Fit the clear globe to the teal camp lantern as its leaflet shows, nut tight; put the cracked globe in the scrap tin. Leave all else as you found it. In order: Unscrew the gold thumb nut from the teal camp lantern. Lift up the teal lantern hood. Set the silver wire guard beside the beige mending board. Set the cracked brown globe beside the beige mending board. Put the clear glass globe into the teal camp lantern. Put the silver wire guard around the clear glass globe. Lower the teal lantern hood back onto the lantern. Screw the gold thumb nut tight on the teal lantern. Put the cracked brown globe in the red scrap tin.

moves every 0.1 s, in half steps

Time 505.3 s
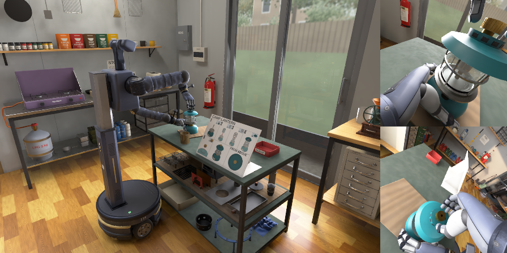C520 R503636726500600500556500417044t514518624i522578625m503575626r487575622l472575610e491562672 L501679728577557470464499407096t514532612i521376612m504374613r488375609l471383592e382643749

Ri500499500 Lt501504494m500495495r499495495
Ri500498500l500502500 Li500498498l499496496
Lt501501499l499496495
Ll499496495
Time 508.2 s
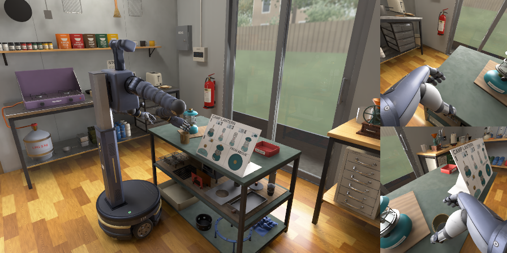C520 R489656672533573560588500452092t515493624i521600625m504600625r488601621l472601604e484595589 L421665731570571493490500401070t515503624i521417626m504418625r487419621l472408608e323640760

L466502499500494504500t500488500i500505500m500505500r500505500l500509501
Lt500488500i500505500m500504500r500503500l500505500
Lt500489500i500503500r500503500l500504500
L500500500t500489500
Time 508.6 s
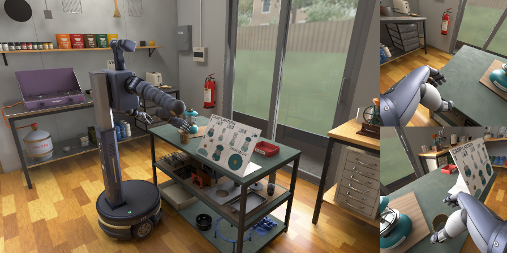C520 R489656671533572561588500452092t515493624i521600625m504600625r488601621l472601604e483596588 L416666731569572494492500400050t515489624i521424626m504425625r487424621l473420609e320639760

Lt500497500i500503500m500502500l500503500
Lt500499500i500501500m500501500
Lt500499500
R500500502 Lt501493499i500502499m500501499
Lt500498500i500500499m500499500
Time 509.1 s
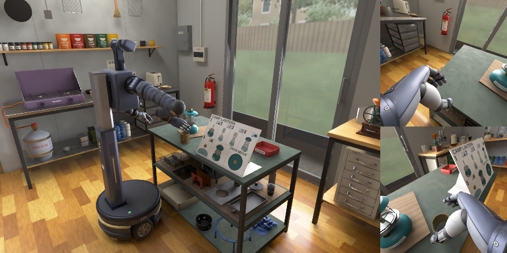C520 R489656672533572561588500452092t515493624i521600625m504600625r488601621l472601604e483596589 L416666731569572494492500400041t515483624i521427625m504426625r487425621l473423609e320639760

Lt500498500i500499500
hold
hold
R500510502
R502522506e496518504
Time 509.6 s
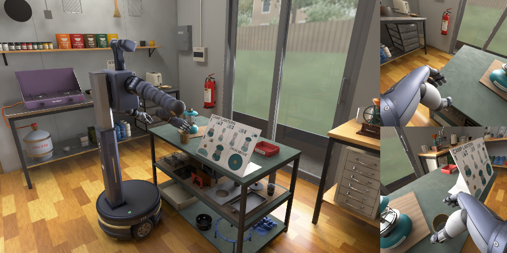C520 R489656672533572561588500452092t515493624i521600625m504600625r488601621l472601604e483596589 L416666731569572494492500400040t515481624i521426625m504425625r487425621l473423609e320639760

R506540510e492530504
R510554512e490538510
R510554514e488540512
R508548512e488536510
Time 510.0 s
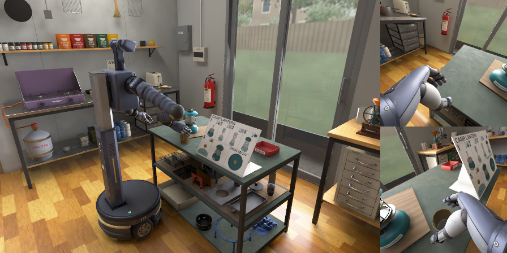C520 R491667675533572561588500452092t515493624i521600625m504600625r488601621l472601604e481604591 L416666731569572494492500400040t515481624i521426625m504425625r487425621l473423609e320639760

R504536508e490526508
R502524506e494516506
Re496508502
hold
